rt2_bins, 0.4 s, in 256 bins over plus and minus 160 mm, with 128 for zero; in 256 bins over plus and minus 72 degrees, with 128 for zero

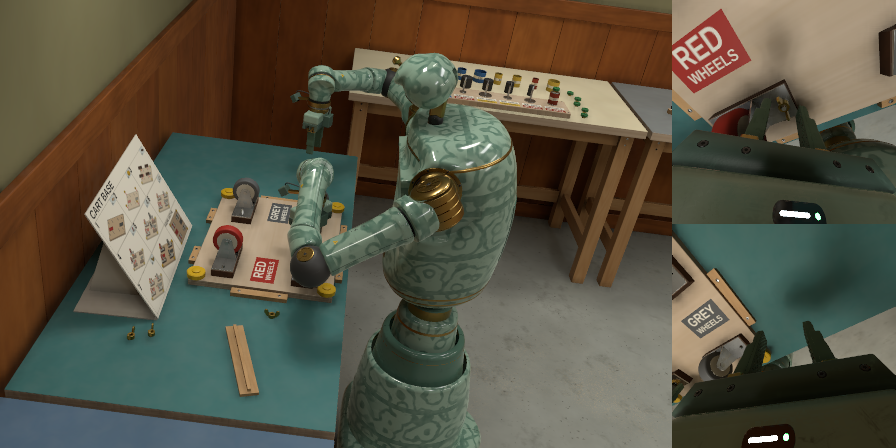R 392 -347 157, 1 0 -100, -30 -96 0, 52. L 362 73 67, -1 -1 -100, -63 -78 1, 36. Base. Camera 306 1670 1073, -1 -86 -50, -99 -6 12

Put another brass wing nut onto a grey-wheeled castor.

0 128 128 128 128 128 128 135 131 140 190 128 128 129 172 128 128 128
